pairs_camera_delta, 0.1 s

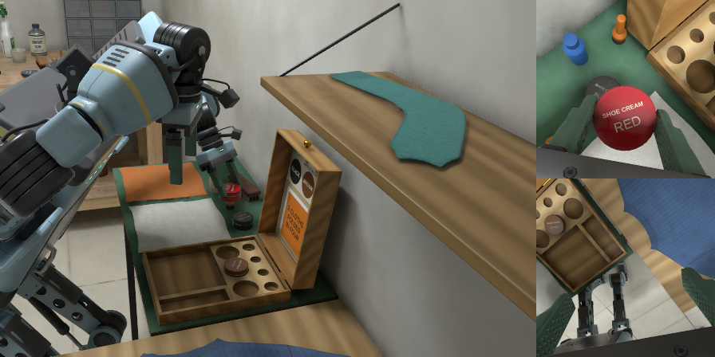R -151 -28 941, -6 89 44, -7 44 -89, 110. L -105 26 1456, 37 92 15, -55 35 -76, 58. Base. Camera 799, 6 -89 -44

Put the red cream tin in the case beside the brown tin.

R: position x=+0 y=+0 z=+0 | L: position x=+7 y=+24 z=-47 rotation rx=-0.2 ry=+3.1 rz=+1.5 grip=-5 | base forward=+0 left=+0 turn_left=+0.0
